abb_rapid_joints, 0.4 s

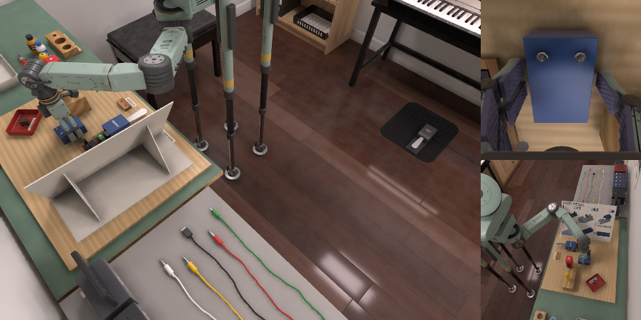R joints -51 103 89 100 76 89 132, 736 -3 39, 0 0 -100, -2 -100 0, 77. Torso joints 564. Base. Camera 829 976 941, -39 -42 -82, -72 69 -1
MoveAbsJ [-50.6,103.5,89.2,100.0,76.5,88.5,131.6], vmax, fine, tool0;
g_MoveTo 76.7;
Set_torso [564.0];
Set_base [0.0,0.0,0.0];

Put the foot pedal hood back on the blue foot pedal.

g_MoveTo 47.6;
Set_base [0.1,0.1,0.0];
